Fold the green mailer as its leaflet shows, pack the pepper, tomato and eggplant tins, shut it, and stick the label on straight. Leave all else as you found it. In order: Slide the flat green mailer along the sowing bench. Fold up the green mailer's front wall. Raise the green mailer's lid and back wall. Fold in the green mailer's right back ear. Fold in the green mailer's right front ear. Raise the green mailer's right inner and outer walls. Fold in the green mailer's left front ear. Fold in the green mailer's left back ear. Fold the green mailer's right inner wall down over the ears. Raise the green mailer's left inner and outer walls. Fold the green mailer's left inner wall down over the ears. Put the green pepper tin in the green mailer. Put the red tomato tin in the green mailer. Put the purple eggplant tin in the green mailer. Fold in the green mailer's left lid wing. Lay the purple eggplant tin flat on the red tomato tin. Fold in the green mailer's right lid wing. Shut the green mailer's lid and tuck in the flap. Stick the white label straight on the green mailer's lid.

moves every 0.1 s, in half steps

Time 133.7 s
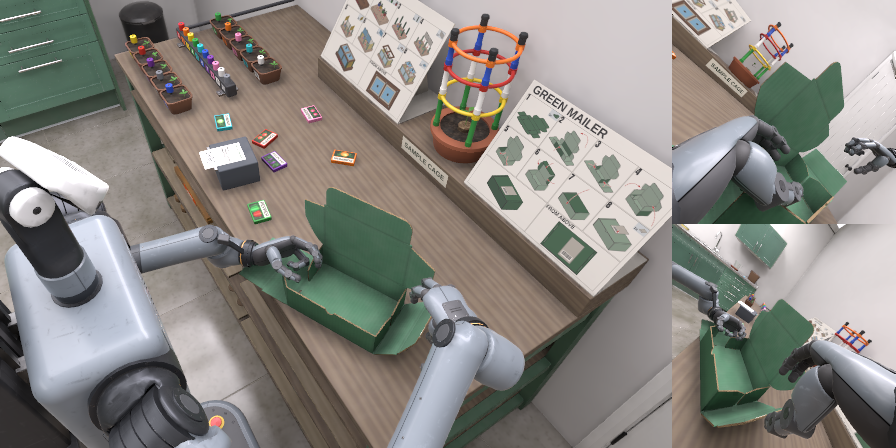C549 R544706375491594533475466590056t517511623i527583624m506583625r487540567e504698275 L486733421568502427428513432044t520483624i526422625m506422624r487460565e351732415

R503502503500500500500
R507506502503498501500 Lt497502500i500499500
R523526499508490504500 L504514505498496501500t497503500i500498500m500498501r500500501
R543548496515480508500 L508512506498490501500t497506500i500496500m500496501
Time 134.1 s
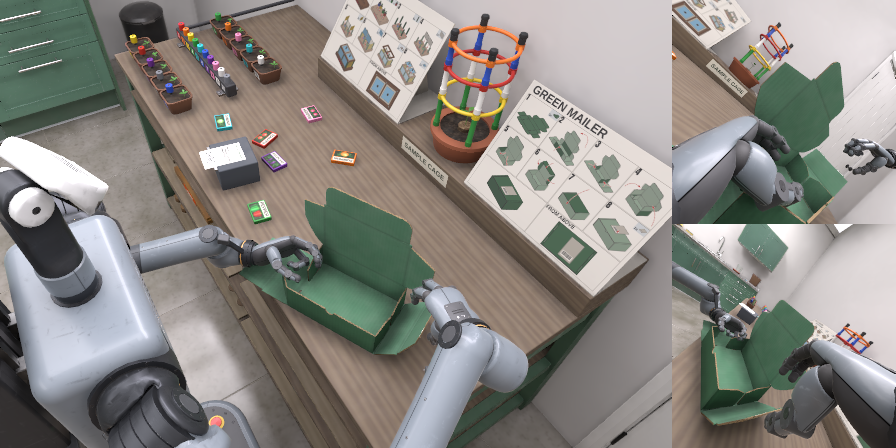C549 R546708375489593535472463589056t517511623i527583624m506583625r487540567e504699277 L486733421569503428428514432045t520483624i526422625m506422624r487460566e351732415

R553560495518474509500 L510512505498488501500t497507500i501495500m500494500r500500501
R554564497518474509500 L509512501500490500500t497507500
R546566499518474509500 Lt496506500m500495500
R534568501518476509500 Lt496506499i500499500m500496500
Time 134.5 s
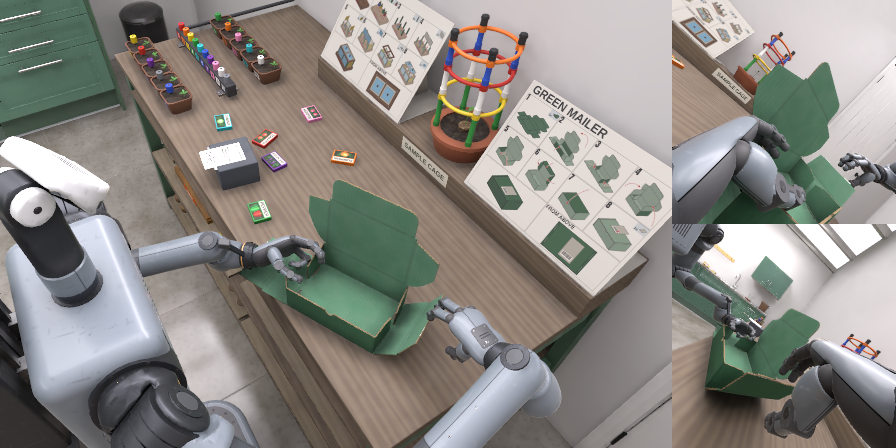C549 R556720374475586545459449575056t517511623i527583624m506583625r487540567e508703291 L488732422574503433433516427054t520488624i527417625m506417624r487460566e351732414

R506572506515482508500 Lt495505499
R481570513511488507500 Lt494505499
R482546508506494504500
R495516504 Lt493504499
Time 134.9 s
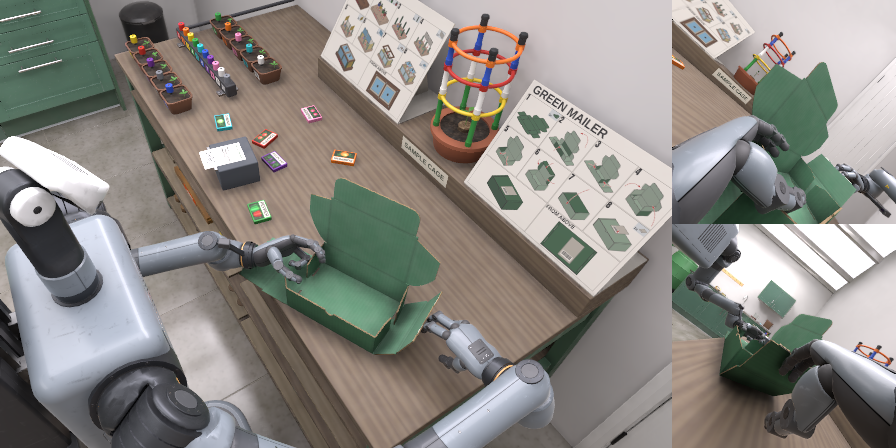C549 R555733376466580550454440565056t517511623i527583624m506583625r487540567e508706299 L488732422574503433433515427058t519490624i527417625m506415624r487460567e351732414

Lt493504499
R503502501 Lt493504499
Lt492504499
Lm500501500
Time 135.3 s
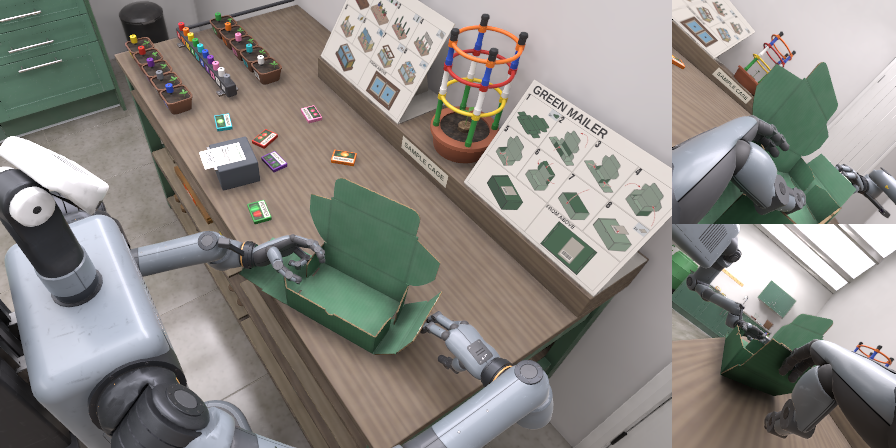C549 R555733376466580550454440565056t517511623i527583624m506583625r487540567e508706299 L488732422574503433433515427058t519491624i527417625m506415624r487460567e350732414

hold
R504502499 Lt492503499
hold
R503502501 Lt492503499
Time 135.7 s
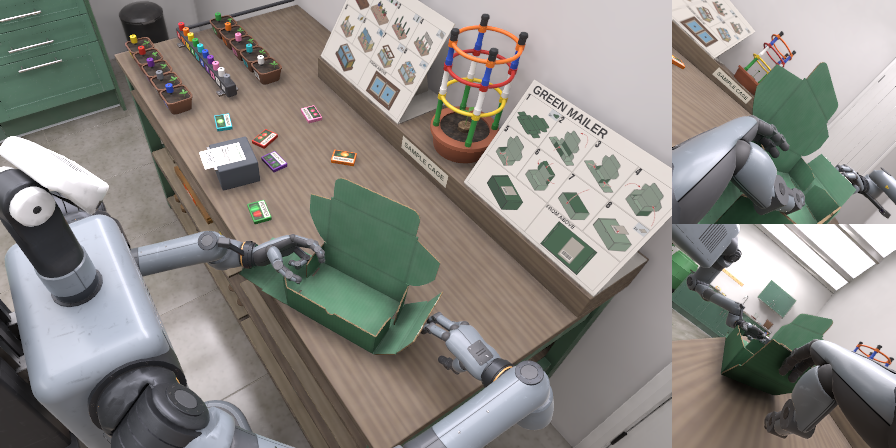C549 R555733376466580549454440565056t517511623i527583624m506583625r487540567e508706299 L488732422574503433433515427058t518491624i527417625m506416624r487460567e350732414

hold
hold
R491500510 Lt492503499
R479500518500498500500e494506487
R471500520
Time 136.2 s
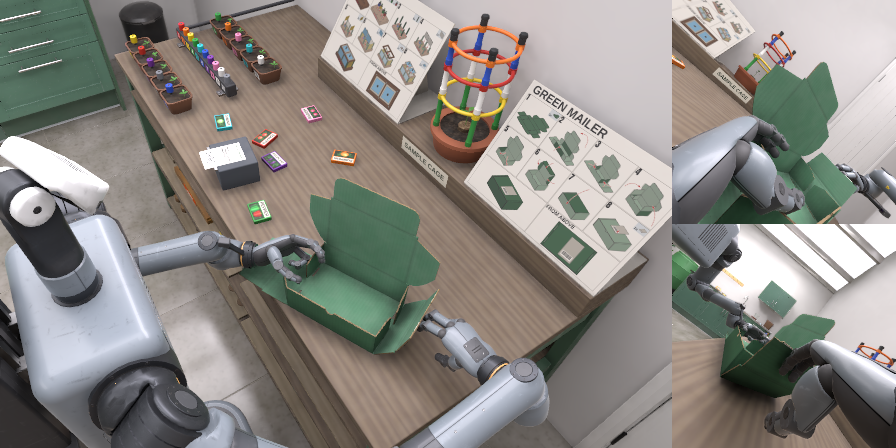C549 R552733377466580549454440565056t517511624i527583624m506583625r487540567e507707298 L488732422574503432433515427058t517490624i527417625m506416624r487460567e350732415

R473498520500498500500
R474500522500496500500i500500501 L505516496t492503499
R474500522
R472500522501496502500
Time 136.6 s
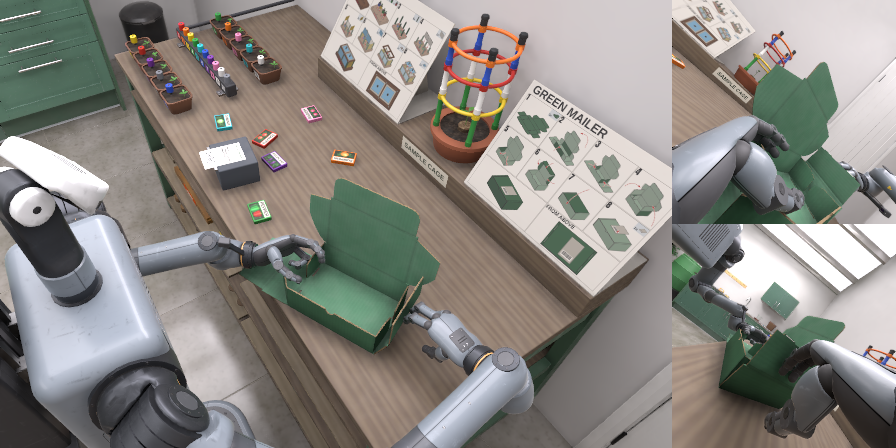C549 R546733382465580548452440564055t517511624i527583625m506583625r487540567e505709296 L488732422574503432433515427057t517490624i527417625m506416624r487460567e350732415

R475500519
R486500513 Lt492504499
hold
hold
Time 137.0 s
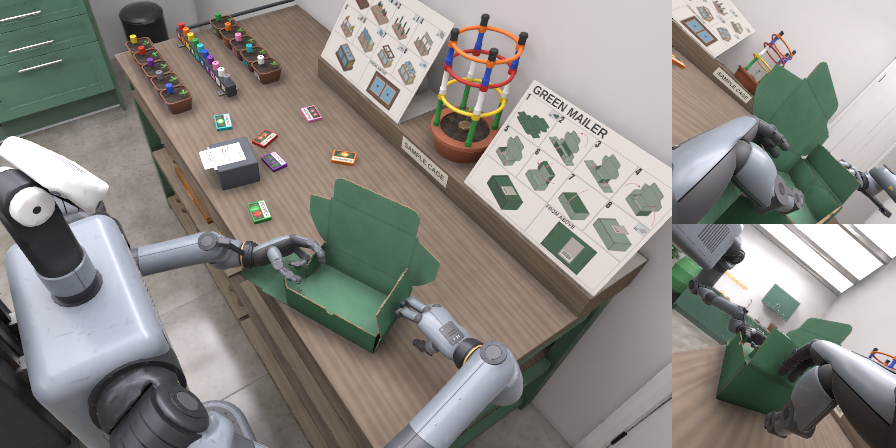C549 R542732384464580548452440563055t517511623i527582625m506583625r487540567e504711296 L488732422574503432433515427058t517490624i527417625m506416624r487460567e350732415

hold
R482500517500496500500 L503518495496500499500t498498500i500502500m500501500
R462496532499490498500i500501499 L502518493494500500500t500489499i500505500m500505499r500500498
R456496538497488497500 Lt500482498i499509500m500509499r500500497
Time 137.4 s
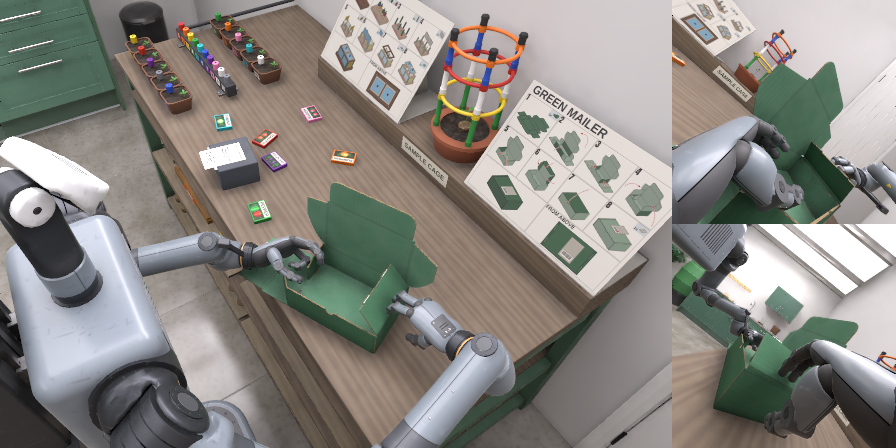C549 R537731388462580546448440561054t517511623i527580624m506583625r487540567e504712297 L487733421573503432432514428046t519482623i527420625m506420624r487460565e350732414

R458498538494488496500i500504500 Lt500484498i499509500m500509499r500500497
R461502534492488494500i500505500 Lt499496500i500503500m500504500r500500497
R466502531488488489500 Lt498505501i500498500m500501500r500500497
R479506520483488482500i500502500 L501514502t498508501i500496500m500498501r500500497
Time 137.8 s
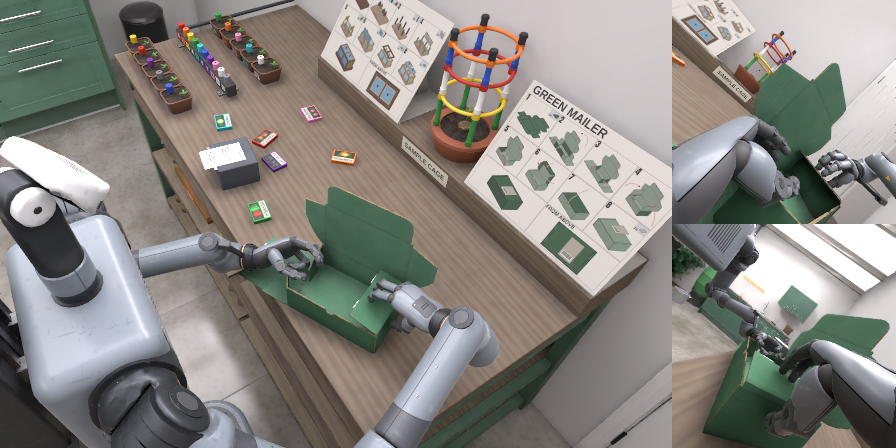C549 R529731394464586537439448560056t517511623i527585624m506583624r487540567e504712300 L488733421574502433433515427035t519476623i526424625m506423624r487460561e351732413

R491508510482486477500i500499500 Lt498508501i500496500r500500497
R494510506478486474500 Lt498507500m500498500r500499498
R496510506478488472500 Lt498507500i500498500m500498500r500499500
R496510506478488472500 Lt498506500r500500502
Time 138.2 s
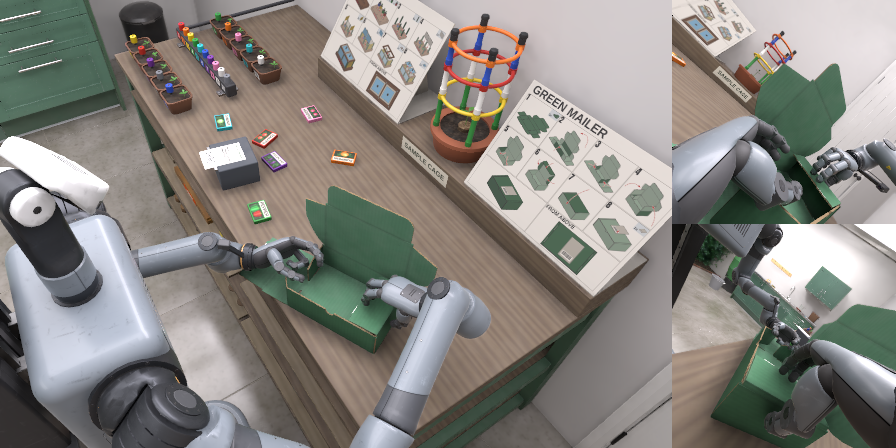C549 R528733395479596520425471560056t517511623i527584624m506583624r487540567e508707303 L488733421574502432433514427044t519482624i526421625m506421624r487459560e351732413

R494512506478488474500e517474511 Lt498505500i500499500m500498500r500500503
R494512508478488474500 Li500499500r500500503
R496512508478488474500 Lt498504500r500500503
R496512506478486474500 Li500499500
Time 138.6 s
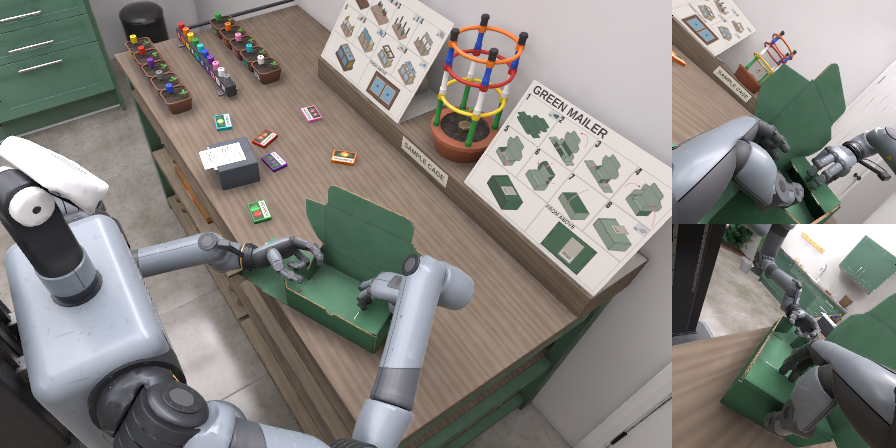C549 R528736395498600503417497555056t517511623i527584624m506583624r487540567e511702306 L487733421574502432433514427047t520484624i527420625m506420624r487459563e350732413

R496512506480488473500 Lt497503500
R503514503483494476500 Lr500500501
R510516499487498481500 Lm500498500
R512512498492498488500m500499500 Lr500500501
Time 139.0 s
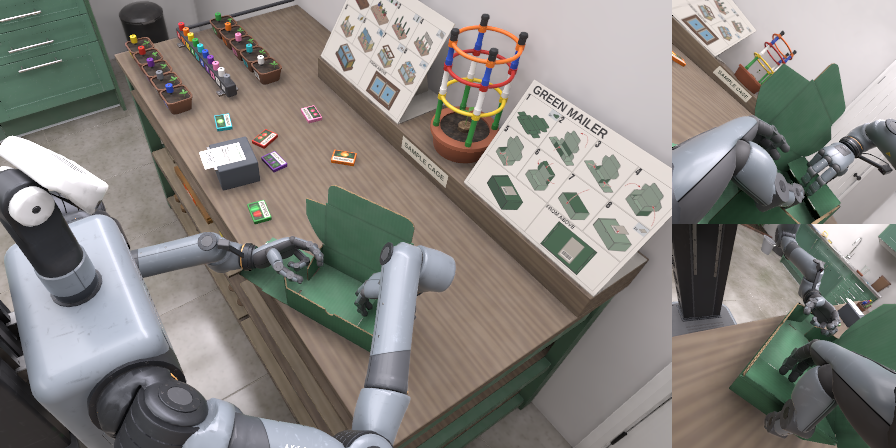C549 R529738395514599492415516551056t517511623i527584624m506584625r487540567e512700309 L487733421574502432433514427048t520485624i527419625m506420624r487459565e350732413

hold
hold
hold
R509508497511502496500t500505500i499494500m500500501
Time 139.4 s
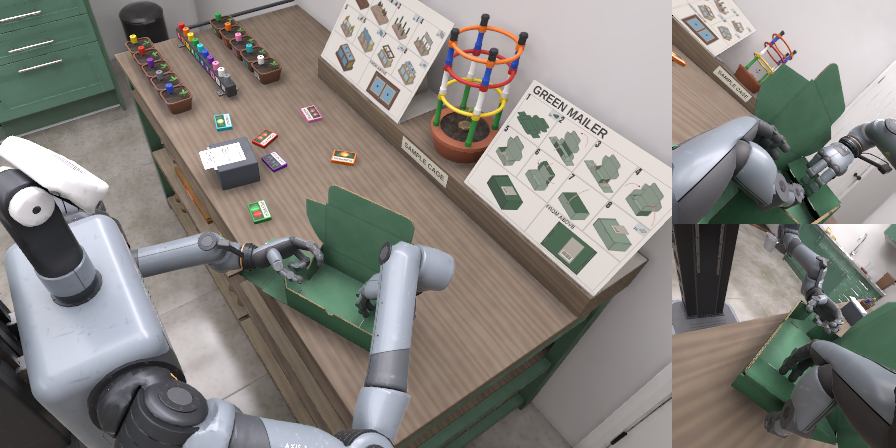C549 R529738395516598493415517551056t517511623i527583624m506583625r487540567e513699309 L487733421574502432433514427049t520485624i527419625m506420624r487459565e350732413

R518514492522502490500m500500501
R517514488526500489500t500505500i500499501m500500499
R513512489526500489500t500504500m500500499
R508510493524500490500t500504500i500499500
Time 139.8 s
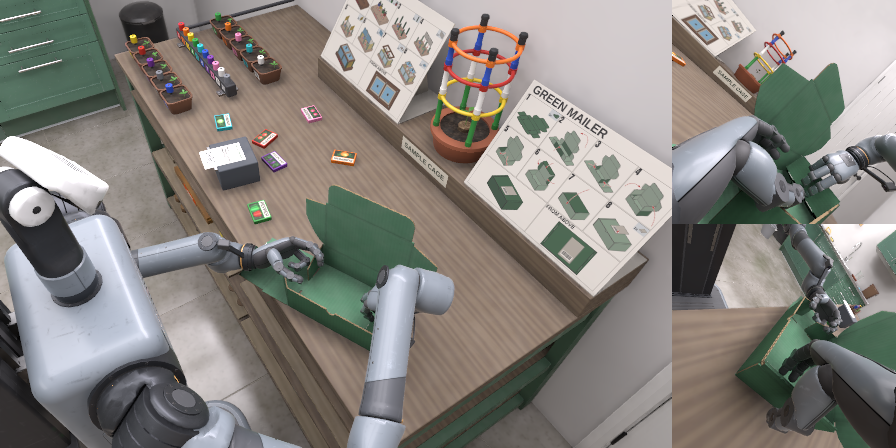C549 R532741393523597511417514554050t517517624i527583625m506584624r487540567e510703299 L487733421574502432433514427049t520485624i527419625m506419624r487459565e350732413

R507508496520500489500i500501500
R507506496516500490500t500503500
R508506497512500492500t500503500
Rt500503500i500501500
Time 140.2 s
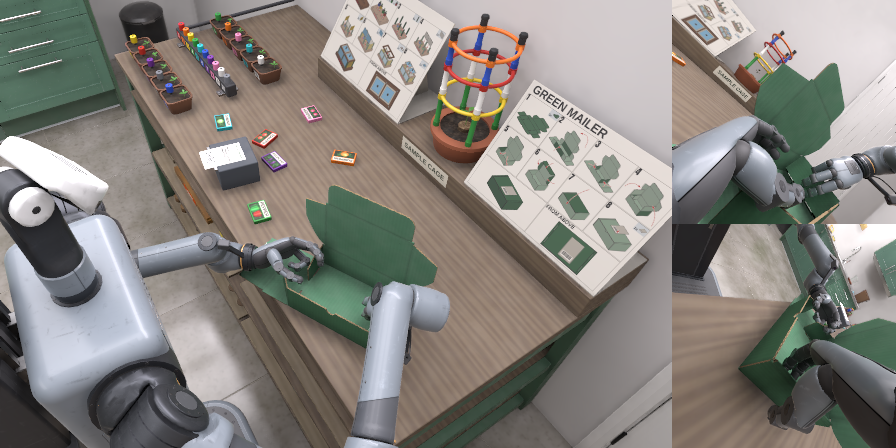C549 R533741392529593522418513555047t517521624i527585625m506584624r487540567e507706292 L487733421574502432433514427049t520485624i527419625m506419624r487459565e350732413

R503504501t500503500
R503504501500500500500t500503500
hold
Rt500502500i500501500
Rt500502500
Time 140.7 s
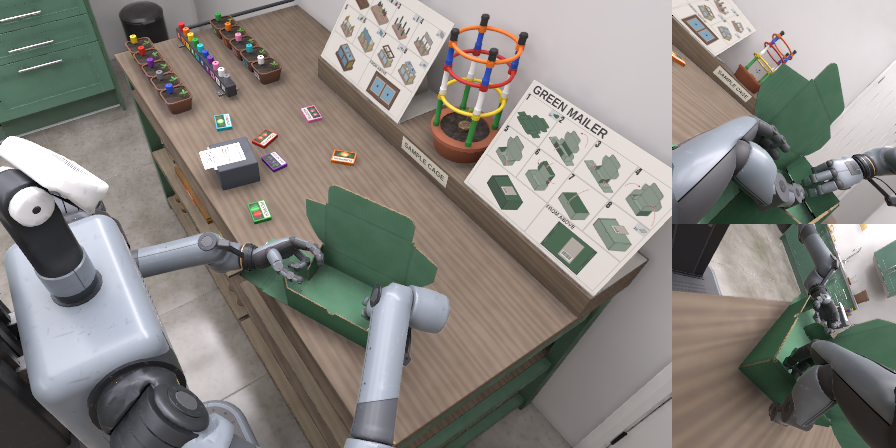C549 R533741392530593522418513555045t517524624i527587625m506584624r487540567e506706291 L487733421574502432433514427049t520485624i527419625m506419624r487459565e350732413

Rt500502500
Rt500502500
Rt499499500i500501500m500492500
Rt502515499m500494502
Rt504525493i500497500m500501500
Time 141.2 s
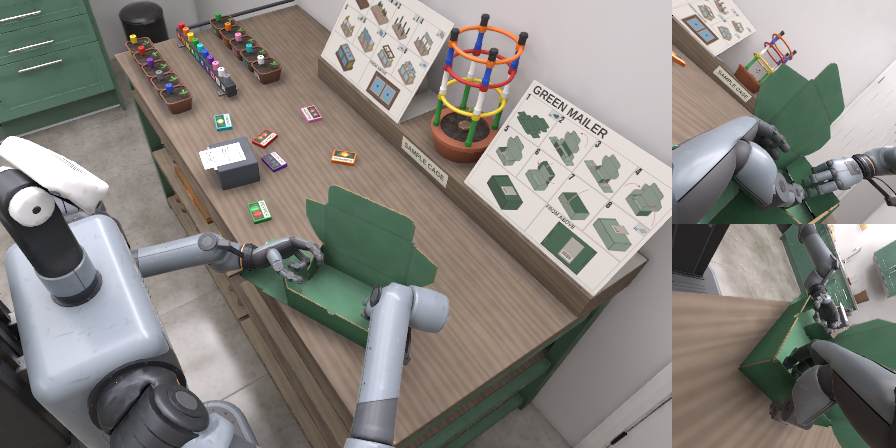C549 R533741392529593522418513555040t517528624i527588625m506581625r487540567e506706292 L487733421574502432433514427049t520485624i527419625m506419624r487459565e350732413

Rt505527490i499488500m500490499
Rt505526488i499494502m500490500
Rt505526487i499487499m500490500
Rt505526486i499487499
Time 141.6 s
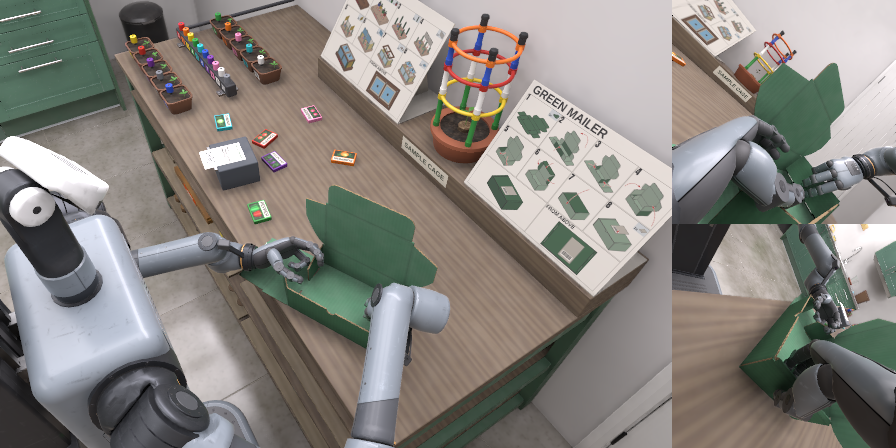C549 R533741392530593522418513555022t519542621i527582626m506579627r487541566e506706291 L488733421574502432433514427049t520485624i527419625m506419624r487459565e350732413

hold
Ri499491500
hold
hold
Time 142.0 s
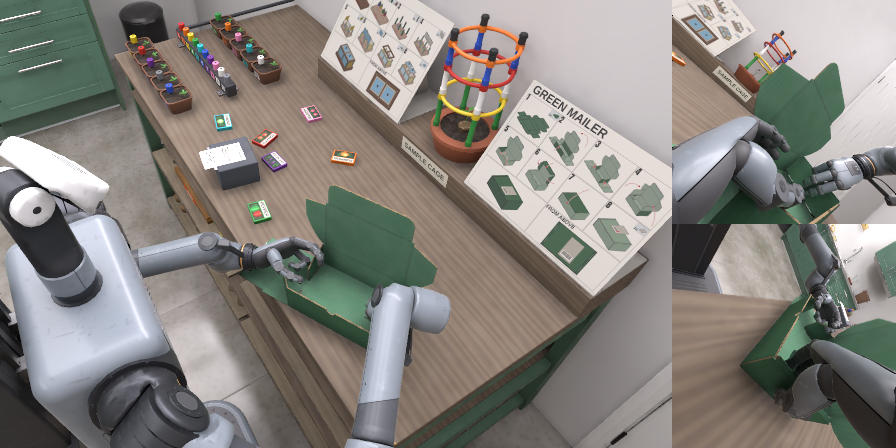C549 R533741392530593522418513555019t520543621i526579626m506578626r487541566e506706291 L488733421574502432433514427049t520485624i527419625m506419624r487459565e350732413

Ri499492499
hold
Rt499503499m500494498
R497502505503498508500t499505498i499486497m500488496r500500498
R499502504505496515500t500516493i498481496m500483494r500500497
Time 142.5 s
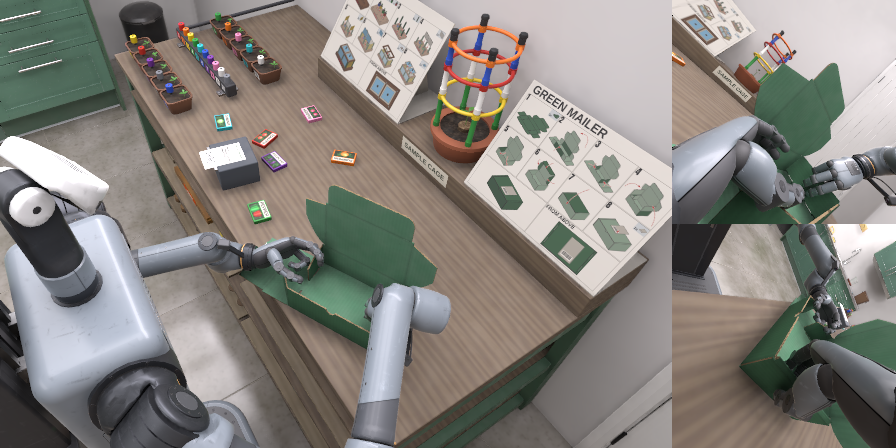C549 R533741392528593523417511555018t519540622i526576625m506574625r487540566e506706292 L487733421574502432433514427049t520485624i527419625m506419624r487459565e350732413

R504502501510492522500t502524488i499483496
R508504499513490527500t503526487i499487497r500500497
R506506500516490528500m500491497r500500497
R504506501515490526500
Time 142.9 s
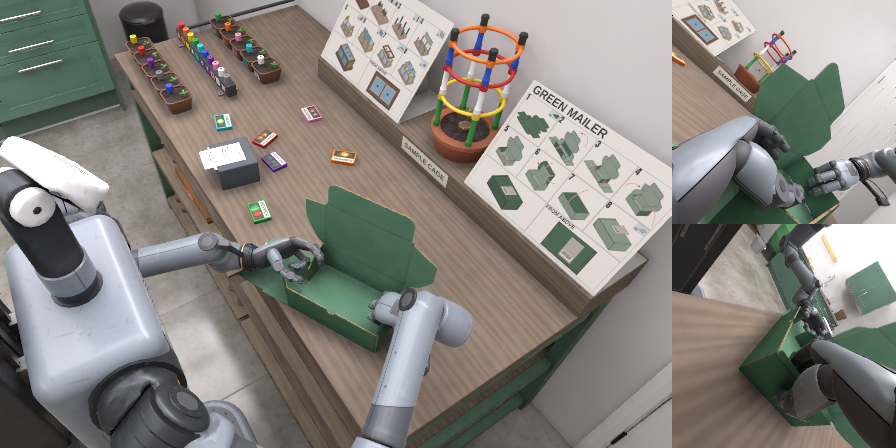C549 R533742392509594533413491549010t518543621i526570624m506569624r487541562e506708294 L488733421574502432433514427049t520485624i527419625m506419624r487459565e350732413

R501508504510492518500r500500497
R499514504
R499518504
R497522505t504521489r500501497
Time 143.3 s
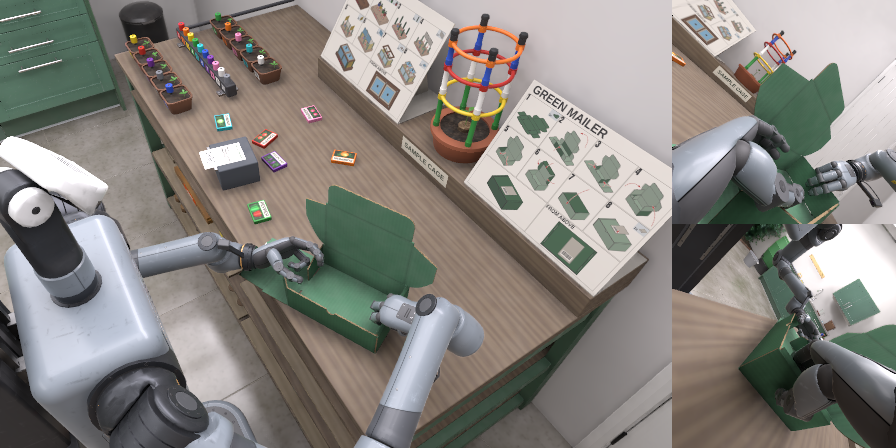C549 R534742392501592538412483545010t518543620i526570624m506569624r487542560e506708295 L487733421574502432433514427049t520485624i527419625m506419624r487459565e351732413

hold
Rt502520491i499487497m500488496
hold
hold
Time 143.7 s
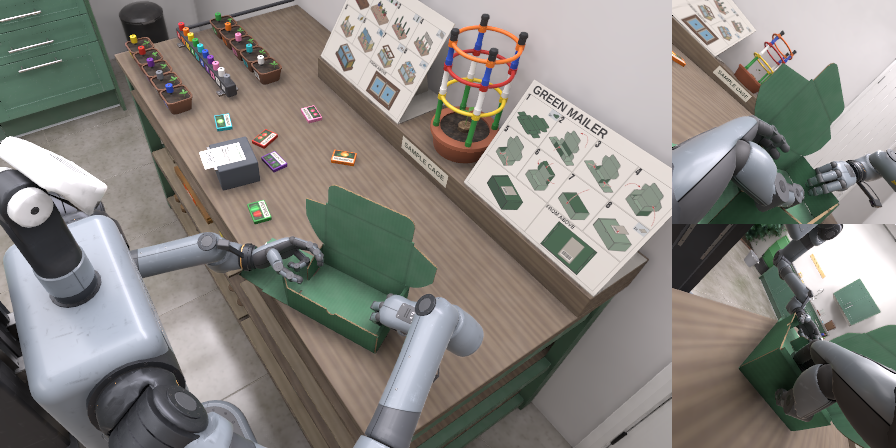C549 R533742392502592538412483545008t518543620i525568624m506567624r486544559e506708295 L487733421574502432433514427049t520485624i527419625m506419624r487459565e351732413

hold
hold
R497512505490506491500
R496506506485510480500
